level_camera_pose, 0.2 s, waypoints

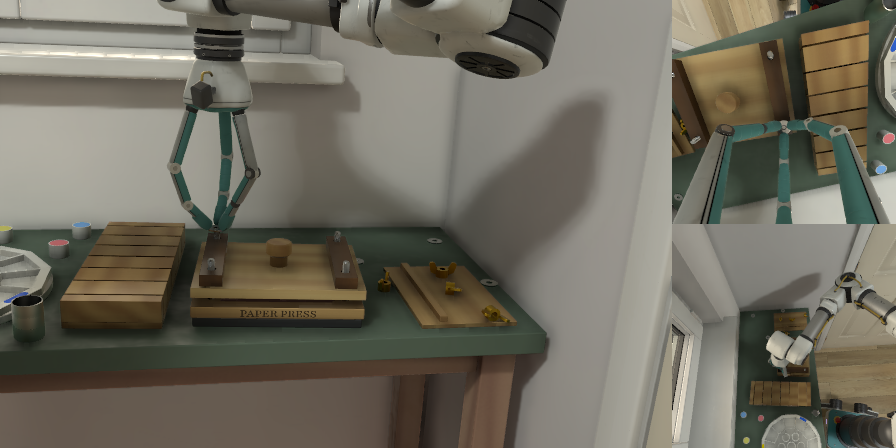R -137 292 918, -1 100 0, -82 -1 57, 10, tips 0 -11 199, 10 6 200, -10 6 200. Base. Camera 380, 2 30 95, 100 -5 0
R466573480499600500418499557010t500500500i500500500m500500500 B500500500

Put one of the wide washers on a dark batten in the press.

R466575480499600500418499557000t500506498i492495497m508495497
